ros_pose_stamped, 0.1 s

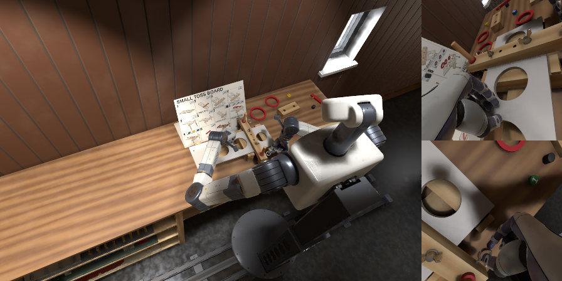R 337 -71 83, -11 70 -71, 1 -71 -70, 2, tips 15 34 124, 16 59 124, 6 44 74, -10 40 66, -21 40 59. L 481 116 78, 6 -9 -99, -49 86 -11, 13, tips 15 -32 124, 21 -61 126, 4 -61 125, -13 -62 122, -27 -64 109. Base. Camera -200 616 1362, 48 -27 -84, -40 -91 6
right_pose: {position: {x: 0.3371, y: -0.0708, z: 0.0834}, orientation: {x: -0.924, y: -0.023, z: 0.048, w: 0.378}}
right_gripper: {position: 0.0018}
right_thumb: {thumb_x: 0.0148, thumb_y: 0.0345, thumb_z: 0.1240}
right_index: {index_x: 0.0158, index_y: 0.0588, index_z: 0.1245}
right_middle: {middle_x: 0.0062, middle_y: 0.0438, middle_z: 0.0740}
right_ring: {ring_x: -0.0098, ring_y: 0.0403, ring_z: 0.0660}
right_little: {little_x: -0.0214, little_y: 0.0395, little_z: 0.0591}
left_pose: {position: {x: 0.4812, y: 0.1158, z: 0.0780}, orientation: {x: -0.257, y: 0.965, z: -0.052, w: 0.016}}
left_gripper: {position: 0.0134}
left_thumb: {thumb_x: 0.0148, thumb_y: -0.0324, thumb_z: 0.1242}
left_index: {index_x: 0.0211, index_y: -0.0607, index_z: 0.1258}
left_middle: {middle_x: 0.0044, middle_y: -0.0610, middle_z: 0.1251}
left_ring: {ring_x: -0.0127, ring_y: -0.0618, ring_z: 0.1219}
left_little: {little_x: -0.0272, little_y: -0.0638, little_z: 0.1094}
base: {forward: 0.0000, left: 0.0000, turn_left: 0.000}

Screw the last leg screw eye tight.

right_pose: {position: {x: 0.3404, y: -0.0870, z: 0.0862}, orientation: {x: -0.888, y: -0.257, z: -0.050, w: 0.379}}
right_gripper: {position: 0.0020}
right_thumb: {thumb_x: 0.0148, thumb_y: 0.0341, thumb_z: 0.1244}
right_index: {index_x: 0.0152, index_y: 0.0579, index_z: 0.1247}
right_middle: {middle_x: 0.0060, middle_y: 0.0437, middle_z: 0.0737}
right_ring: {ring_x: -0.0098, ring_y: 0.0404, ring_z: 0.0659}
right_little: {little_x: -0.0212, little_y: 0.0395, little_z: 0.0591}
left_pose: {position: {x: 0.4789, y: 0.1124, z: 0.0721}, orientation: {x: -0.257, y: 0.965, z: -0.053, w: 0.013}}
left_gripper: {position: 0.0000}
left_thumb: {thumb_x: 0.0212, thumb_y: -0.0362, thumb_z: 0.1241}
left_index: {index_x: 0.0211, index_y: -0.0611, index_z: 0.1253}
left_middle: {middle_x: 0.0044, middle_y: -0.0608, middle_z: 0.1244}
left_little: {little_x: -0.0270, little_y: -0.0638, little_z: 0.1094}
base: {forward: 0.0000, left: -0.0002, turn_left: 0.000}
